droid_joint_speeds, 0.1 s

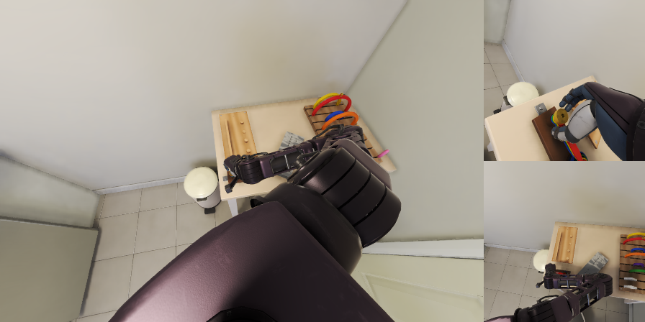R joints 8 60 -57 137 0 -76 78, 324 -184 44, 0 0 -100, 100 -10 0, 35, tips 10 15 104, 19 62 105, 4 63 105, -9 35 49, -19 34 45. Torso joints 784. Base. Head -40 62. Camera 99 -45 628, 36 -31 -88, -65 -76 0

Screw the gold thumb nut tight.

[0.06, 0.22, -0.06, -0.02, 0.14, 0.48, -0.28, 0.58, 0.000, 0.000, 0.000, 0.000, 0.000, 0.000, 0.000, 0.000, 0.000, 0.000, 0.000, 0.014, 0.008, -0.010, 0.020, 0.001, 0.000, 0.000, 0.00, 0.00, 0.00]
